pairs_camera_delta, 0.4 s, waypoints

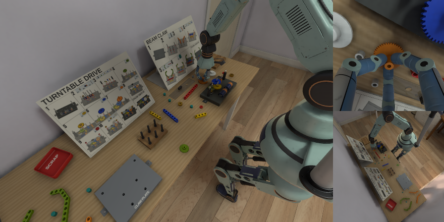R 226 -200 954, 6 64 76, -68 58 -44, 9, tips 0 -11 146, 11 6 146, -12 6 146. Base. Camera 1355, -6 -65 -76

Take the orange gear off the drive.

position x=+0 y=+0 z=+0 rotation rx=+0.0 ry=+0.1 rz=+0.1 grip=+12 thumb thumb_x=+0 thumb_y=-9 thumb_z=+1 index index_x=+7 index_y=+4 index_z=+1 middle middle_x=-7 middle_y=+4 middle_z=+0 | base forward=+0 left=+0 turn_left=+0.0
